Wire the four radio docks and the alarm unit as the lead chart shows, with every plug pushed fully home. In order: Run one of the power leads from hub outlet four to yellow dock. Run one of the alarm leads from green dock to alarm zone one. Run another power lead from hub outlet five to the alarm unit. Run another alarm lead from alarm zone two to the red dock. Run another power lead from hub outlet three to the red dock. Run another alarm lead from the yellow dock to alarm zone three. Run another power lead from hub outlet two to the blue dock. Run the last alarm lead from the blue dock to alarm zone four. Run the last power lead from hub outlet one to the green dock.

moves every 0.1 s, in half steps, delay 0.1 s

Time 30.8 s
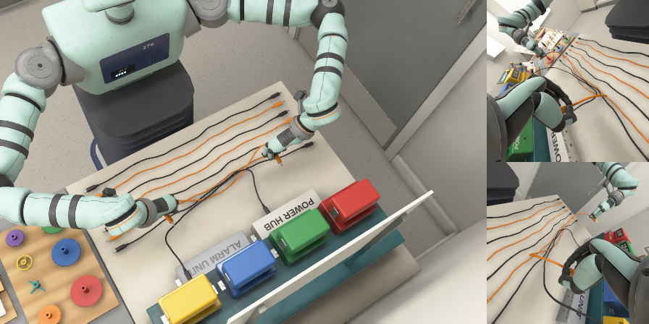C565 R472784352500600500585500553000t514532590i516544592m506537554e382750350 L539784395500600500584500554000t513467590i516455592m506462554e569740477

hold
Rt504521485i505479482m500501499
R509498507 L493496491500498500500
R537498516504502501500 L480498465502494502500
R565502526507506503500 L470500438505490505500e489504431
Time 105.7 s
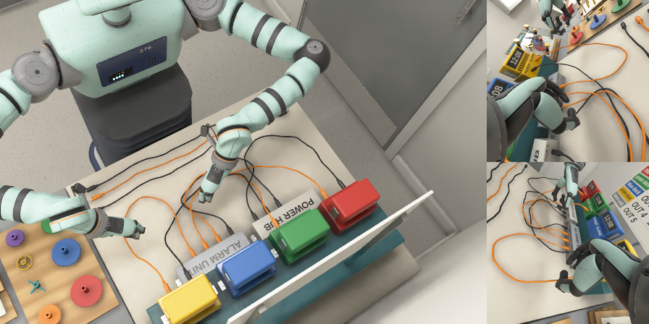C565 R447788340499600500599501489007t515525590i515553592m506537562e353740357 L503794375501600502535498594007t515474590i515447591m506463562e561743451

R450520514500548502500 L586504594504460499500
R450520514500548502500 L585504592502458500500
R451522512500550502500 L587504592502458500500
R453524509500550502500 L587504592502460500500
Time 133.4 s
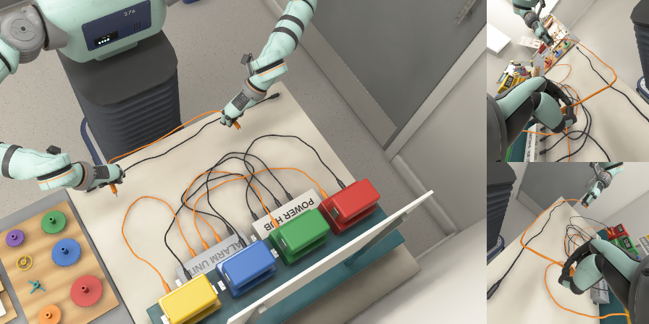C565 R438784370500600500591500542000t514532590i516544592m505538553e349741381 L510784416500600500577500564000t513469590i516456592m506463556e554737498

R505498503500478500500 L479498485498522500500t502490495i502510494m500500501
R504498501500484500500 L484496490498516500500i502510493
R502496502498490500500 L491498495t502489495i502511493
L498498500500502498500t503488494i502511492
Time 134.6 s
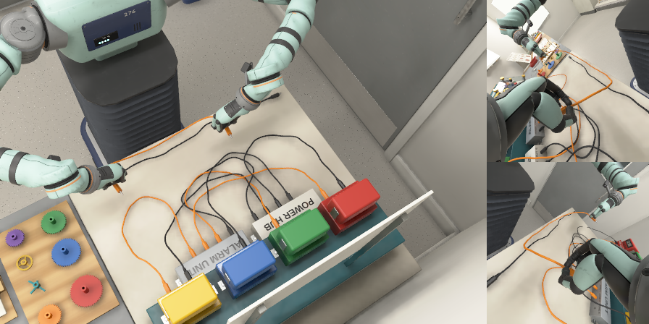C565 R439784370500600500584500554000t514532590i516544592m505538553e352742380 L506784413500600499584500554000t513468590i516456592m506463556e553739492

hold
Lt504483489i504516487m500500499
hold
Lt504482488i504517486 B507497500
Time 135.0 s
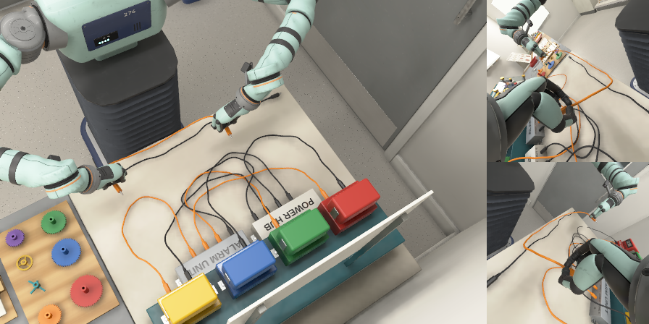C565 R439784370500600500584500554000t514532590i516544592m505538553e352742380 L506784413500600499584500554000t513468590i516456592m506463555e553739492

B519492500
B532486500
Lt504481487i504518485m500500499 B542481500
B548479499
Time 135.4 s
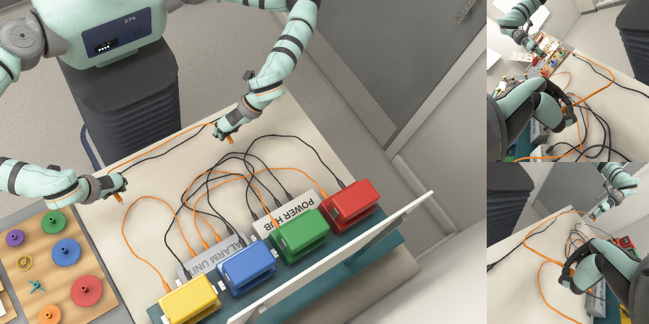C565 R441784357500600499584501554000t514532590i516544592m505538553e354742366 L508784401500600499584500554000t513468590i516456592m506463555e555740478

Lt505480486i505519483 B549479499
B545480500
Lt505479485i505520482m500500499 B535484500
L498492512 B522490500
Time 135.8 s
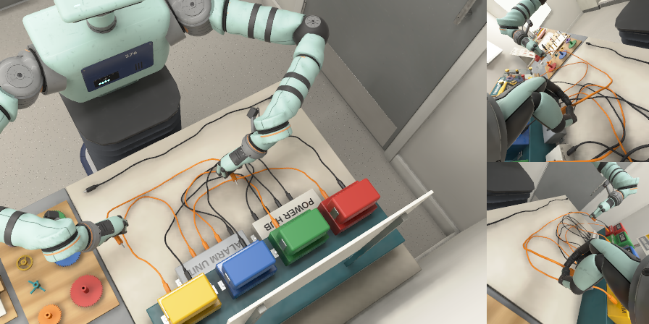C565 R443785334500600500585500553000t514532590i516544592m505538553e356742345 L511785378500600500584500554000t513468590i516456592m506463554e557739458

B509496500
hold
hold
hold
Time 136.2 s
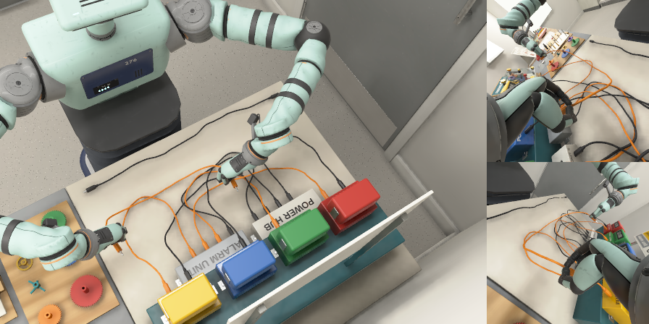C565 R443783334500600499585500553000t514532590i516544592m505538553e356742343 L511783377500600499584500554000t513468590i516456592m506463553e558739456

hold
hold
hold
hold
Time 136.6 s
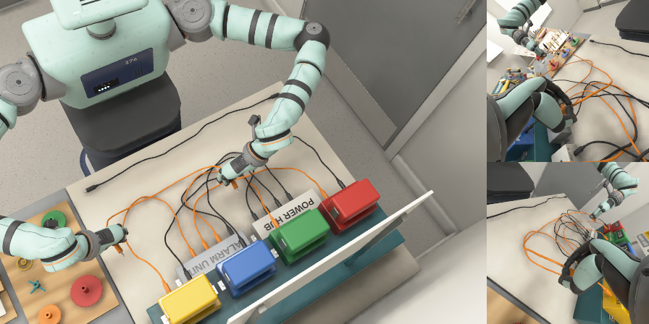C565 R444784333500600500585500553000t514532590i516544592m505538553e357742343 L511784376500600500584500554000t513468590i516456592m506463553e557739455

hold
hold
hold
hold
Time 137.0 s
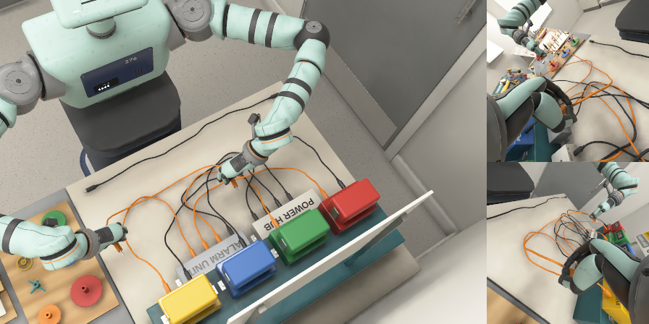C565 R443784334500600500585500553000t514532590i516544592m505538553e357742343 L511784376500600499584500554000t513468590i516456592m506463553e557739455

hold
hold
hold
hold
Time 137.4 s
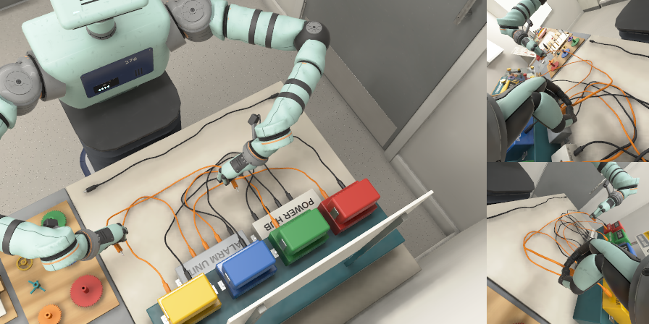C565 R443784333500600500585500553000t514532590i516544592m505538553e357742343 L511784376500600499584500554000t513468590i516456592m506463553e557739455

R524498512504502497500
R552500524510506496500
R572500533514508496500
R581502538513508494500
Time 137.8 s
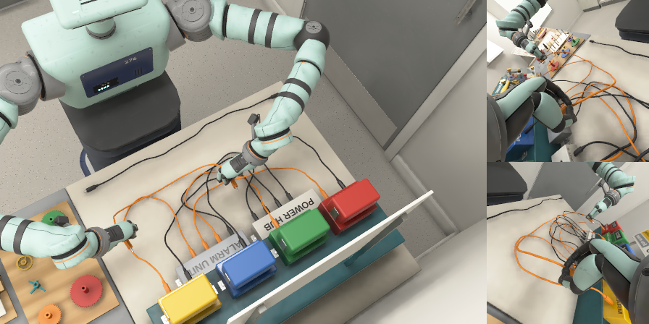C565 R453785338502600506586495550000t514532590i516544592m505538553e364745340 L511784376500600499584500554000t513468590i516456592m506463553e557739455

R585508539513508494500
R581518536513508494500
R560546521509506494500
R535572507505504495500e534546499
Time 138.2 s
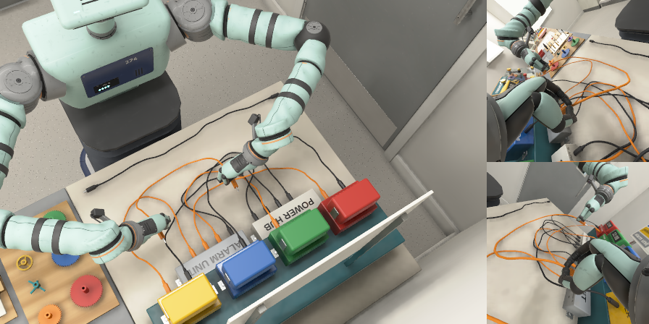C565 R471793344506599516589488545000t514532590i516544592m505538553e377751338 L511784377500600499584500554000t513468590i516456592m506463553e557739455

R519582495
R508578489
R506566489
R508556489
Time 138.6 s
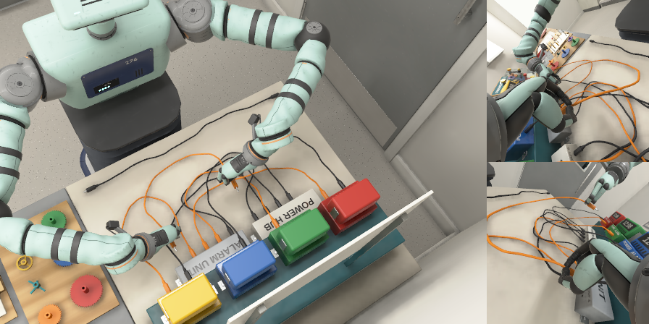C565 R474808342507598516589486544000t514532590i516544592m505538553e381761339 L511784376500600499584500554000t513468590i516456592m506463553e558739455

R510538484
R509524482
R505510491
hold
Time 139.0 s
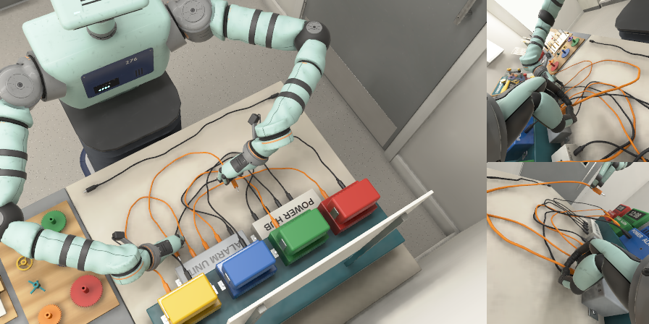C565 R476814339507598516589486544000t514532590i516544592m505538553e384766340 L511784376500600499584500554000t513468590i516456592m506463553e558739455

hold
hold
R503498495500502500500
R507498491
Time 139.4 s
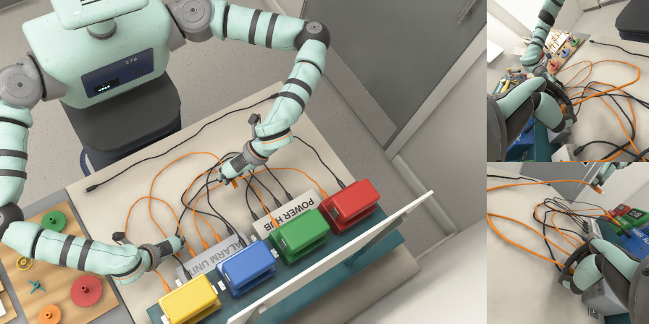C565 R477814338507598516589486543000t514532590i516544592m505538553e384766340 L511784376500600499584500554000t513468590i516456592m506463553e558739455

R505498491
R503496493
R503496493
R503496493
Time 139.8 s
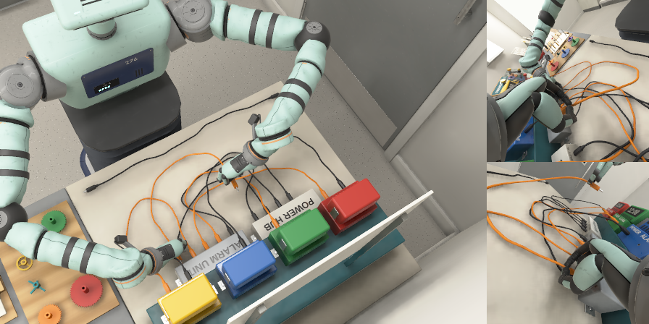C565 R477815336507598516589486543000t514532590i516544592m505538553e386766340 L511784376500600499584500554000t513468590i516456592m506463553e557739455

R503496495
R503496495
hold
hold
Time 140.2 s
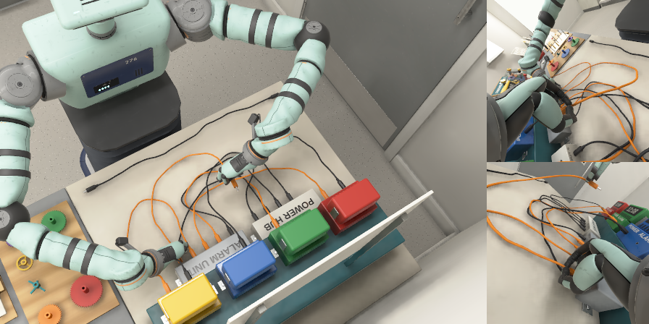C565 R478814336508598516589486543000t514532590i516544592m505538553e387766340 L511784377500600499584500554000t513468590i516456592m506463553e557739455

hold
R503496493496500499500
R504494489493502497500
R508492487491502495500
R509492482491502495500
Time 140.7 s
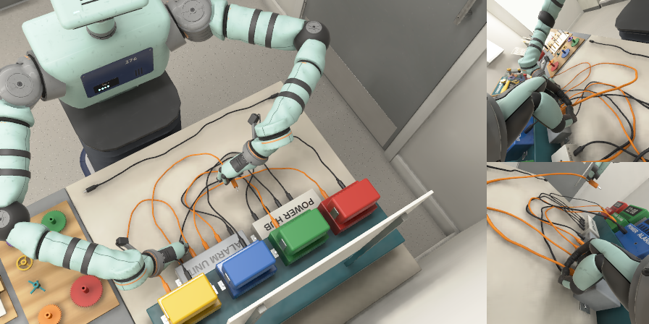C565 R479814334510599511589486543000t515532590i516544592m505538553e387766340 L511784377500600499584500554000t513468590i516456592m506463553e557739455

R509494480493500497500
R509496480493500497500
hold
hold
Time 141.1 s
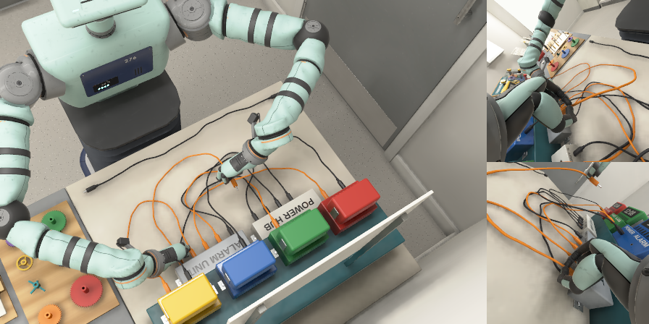C565 R480814333512599507589486544000t517532590i516544592m505538553e387766340 L511784377500600499584500554000t513468590i516456592m506463553e557740455

R503496493
R500496498
hold
hold
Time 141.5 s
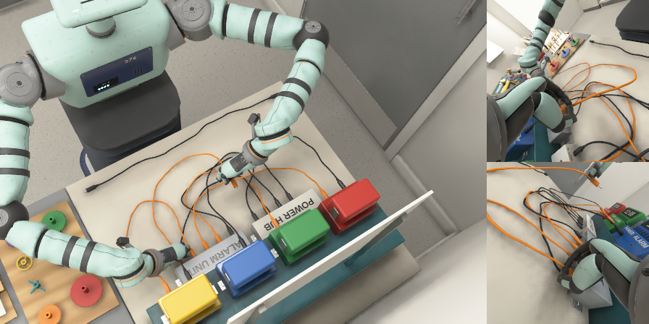C565 R480814333512599507589486543000t516532590i516544592m505538553e386766340 L511784376500600499584500554000t513468590i516456592m506463553e557740455

hold
hold
hold
R500496500 L486498478502496502500
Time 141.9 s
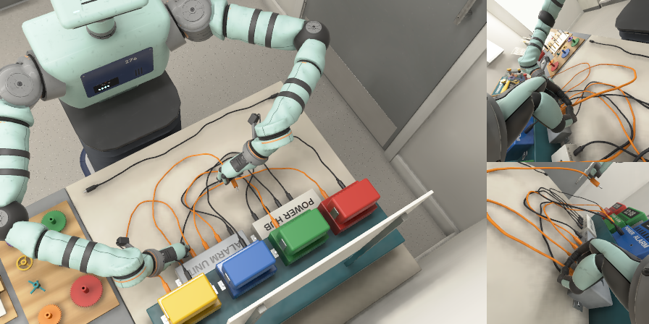C565 R480814333512599507589486543000t516532590i516544592m505538553e386766340 L511784377500600499584500554000t513468590i516456592m506463553e557740455

Rt501516490i503485488m500500502 L472500452505494503500
R500498500t500504497i501498496m500499506 L461502433505492503500
Rt499495500i499508499m500500507 L456500424505490503500
R498496502t499493501i499509500m500500505 L455500420505488505500
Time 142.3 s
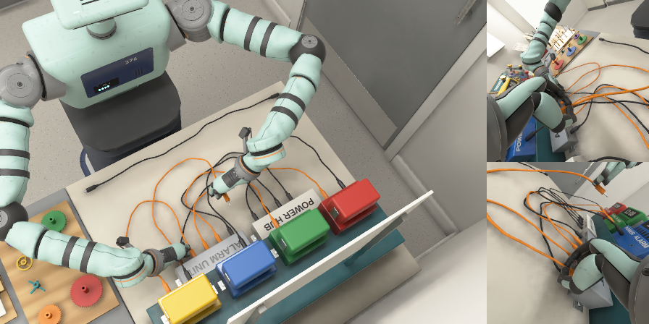C565 R480814333512599507589486543000t516531589i516546591m505537558e386766340 L503785363497600504581500558000t513468590i516456592m506463553e552741441

R497492505t498493501i498509500m500500504 L457502420505488505500
R491470509500502500500t499496501i499504500m500500502e491478495 L472504423503490504500
R485442519500506500500t500499500i499500500 L491508429502494502500
R474426539502512502500i500499500m500500501 L507510442500496500500
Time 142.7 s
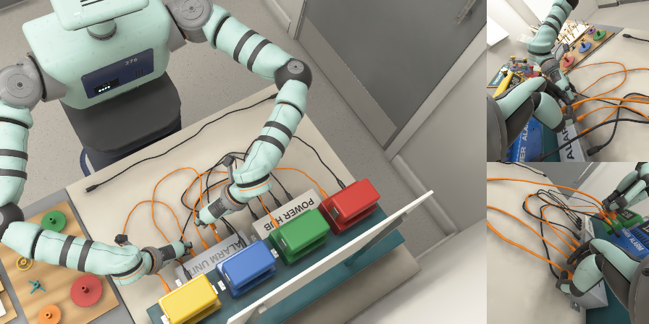C565 R478808334512599506590486541008t514525591i515554591m505537561e383761339 L498786346494599508577500564000t513468590i516456592m506463553e543743425

R462422555503518504500t500501500 L517512455
R447432551501530506500 L521510466
R434452533501538506500 L519506477
R425476510503544506500 L510500488
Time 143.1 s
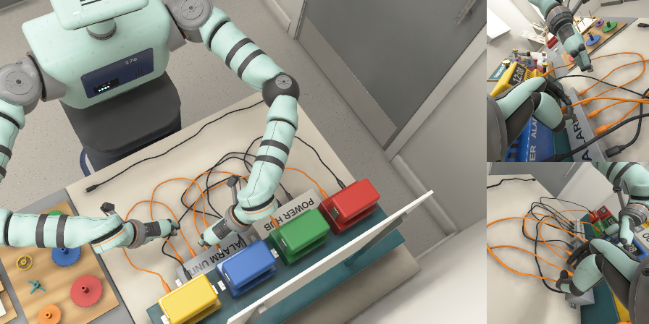C565 R465794344510599504598489517007t514526591i515554592m505537562e368747339 L502789337493599508576500564000t513468590i516456592m506463553e537746419

R422494494503546506500
R421502488503546506500
R421504488503548508500
R421504488501548508500
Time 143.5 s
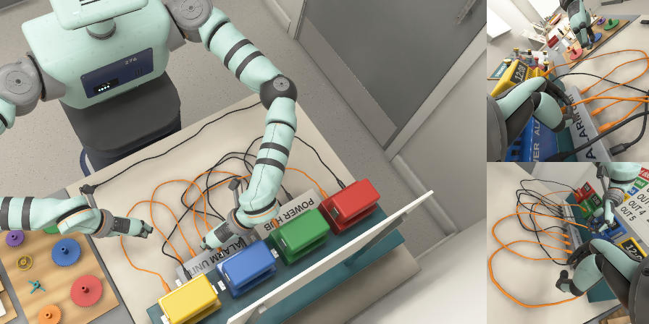C565 R447795341507600503598494480007t514526591i515554592m505537562e351740345 L502789337494600507576500565000t513468590i516456592m506463553e537746419

R423504486501546508500
R423504486501548508500
R423504486501548508500
R427506485501546506500
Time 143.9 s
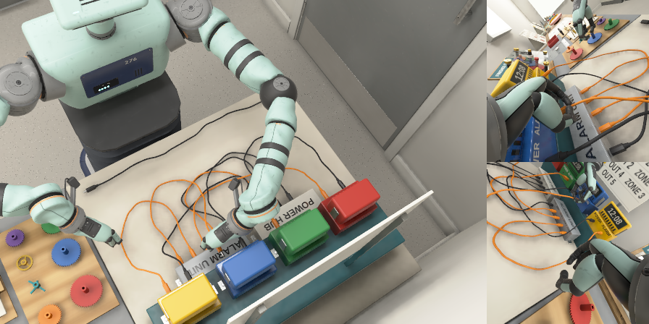C565 R430796337503600502585498447007t514526591i515554592m505537562e338735354 L502789337494600507576500565000t513468590i516456592m506463553e537747419

R431512485501544506500
R442520481501542508500
R454526479501538506500
R464528479501530506500
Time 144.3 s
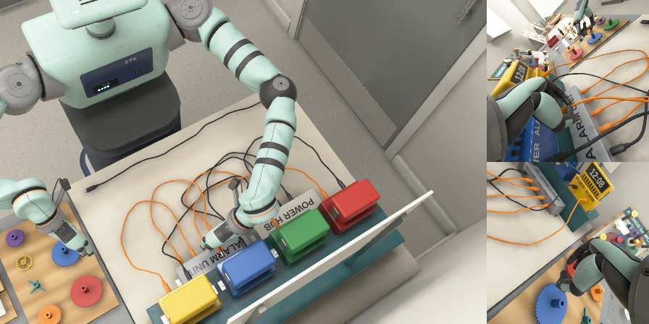C565 R419801334500600502567502426007t514526591i515554592m505537562e333733359 L502789337494600507576500565000t513468590i516456592m506463553e537747419

R471524482501524504500
R478518489501520504500
R485512494498514502500
R493506497498508502500
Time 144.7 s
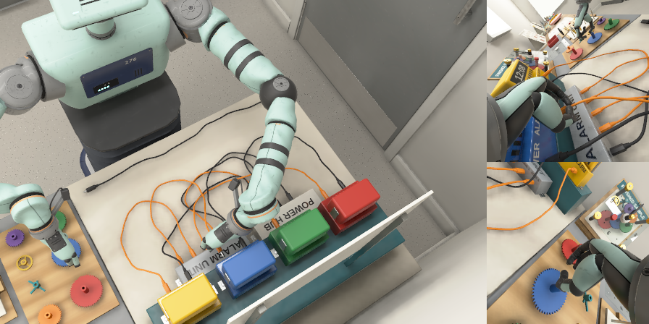C565 R413806330498600503555503416007t514526591i515554592m505537562e332734359 L502789337494600507576500565000t513468590i516456592m506463553e537746419

R498500500
R500496502500500500500
hold
hold
hold
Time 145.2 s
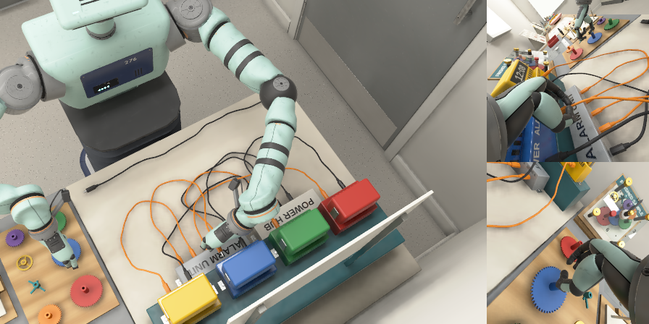C565 R413806330498600503554504416007t514526591i515554592m505537562e332735359 L502789337494600507576500565000t513468590i516456592m506463553e537746419

hold
hold
R503496504
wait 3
L504498497500498500500
L507498493500494500500
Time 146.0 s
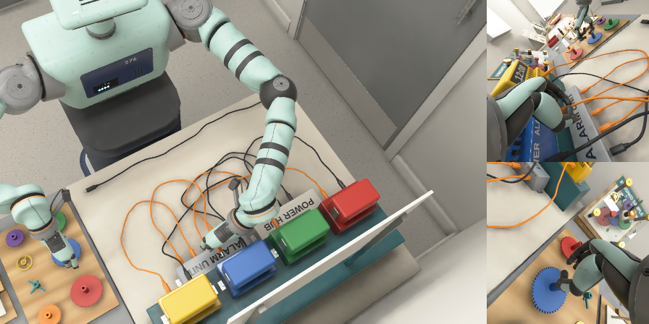C565 R413806330498600503554503416007t514526591i515554592m505537562e332735359 L502789336494600507576500565000t513468590i516456592m506463553e536747418

L507498493
L507498495
L506496497
L504496497e491496491
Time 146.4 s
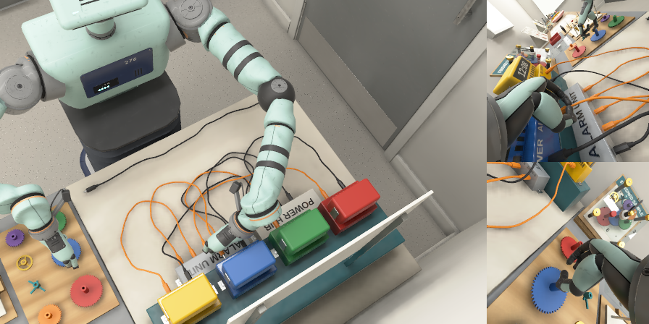C565 R413806330498600503554504416007t514526591i515554592m505537562e332735359 L503790334494600507575500566000t513468590i516456592m506463553e535747417

L504496497e491496491
L504494497e491500493
Le493502493
hold
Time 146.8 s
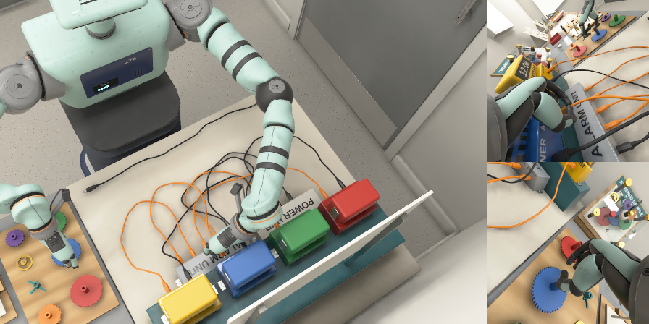C565 R413806330498600503554503416007t514526591i515554592m505537562e332735359 L504789333494600507575500566000t513468590i516456592m506463553e534746416

hold
L508494497495500497500
L509492493493500495500
L510492488491500493500
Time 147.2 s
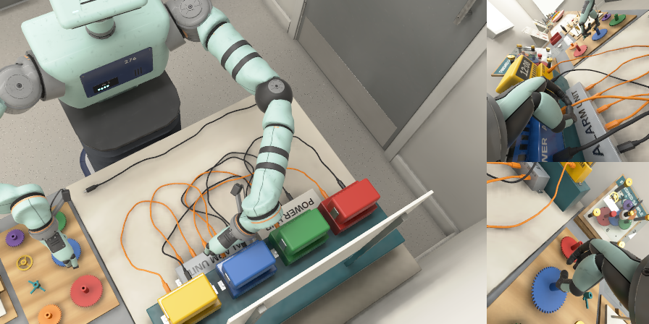C565 R413806330498600503554503416007t514526591i515554592m505537562e332735359 L504789332495600505575500566000t514468590i516456592m506463553e534746416

L514492486491500493500
L514494486493500493500
L512496488
L513494490498498498500
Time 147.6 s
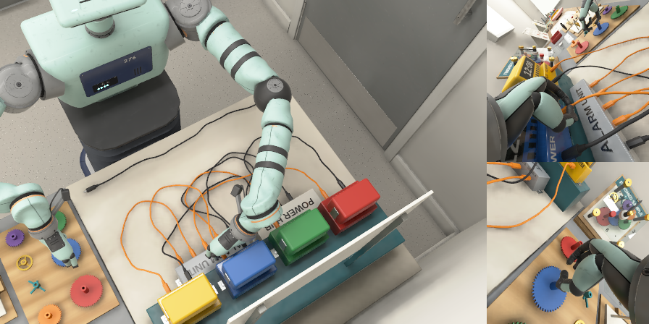C565 R413806330498600503554503416007t514526591i515554592m505537562e332735359 L505789331500600500575500566000t516468590i516456593m506463553e533746416

hold
L507496495
L504496501
hold
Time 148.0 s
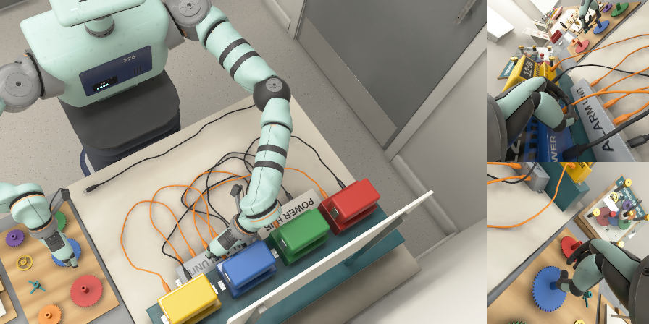C565 R413806330498600503554503416007t514526591i515554592m505537562e333735359 L505789331500600500575500566000t516468590i516456593m506463553e534746416

hold
hold
hold
hold
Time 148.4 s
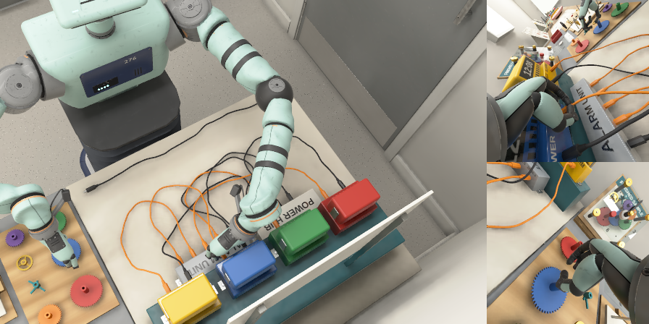C565 R413806330498600503554503416007t514526591i515554592m505537562e332735359 L505789331500600500575500566000t516468590i516456593m506463553e534746416

L502494502m500499500
Lt501484489i503515487m500500502
Lt500496496i501502495m500500505
L500494502t499505500i499492499m499501509
